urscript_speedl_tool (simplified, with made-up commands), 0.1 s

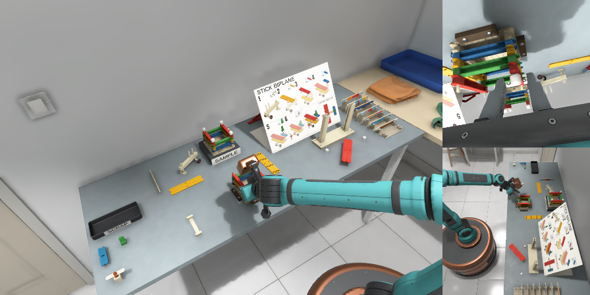R 21 809 660, -34 68 65, -88 0 -47, 32. Base. Camera 902, -6 67 74, 100 9 0

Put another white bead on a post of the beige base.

speedl(in_tool([-0.046, -0.008, -0.043, 0.00, 0.00, 0.00]), a=5)
rq_move(181)
set_base([0.000, 0.000, 0.00])
